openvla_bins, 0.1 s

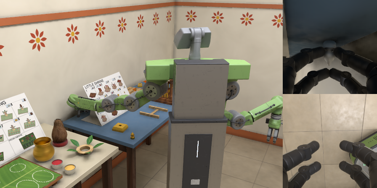R 837 290 1886, 0 94 34, -52 29 -80, 30, tips 19 -23 147, 18 23 147, -18 23 146, -18 -23 146. L -425 110 2212, 11 26 96, -99 -4 13, 10, tips 19 12 146, 18 -14 146, -18 -6 143, -18 6 144. Base. Camera 895, 0 -94 -34

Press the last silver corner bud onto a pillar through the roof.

128 128 128 128 128 128 60 128 128 128 128 128 128 128 128 128 128 128 128 127 126 121 128 128 128 0 128 128 128 128 128 128 128 128 128 128 128 128 128 128 128
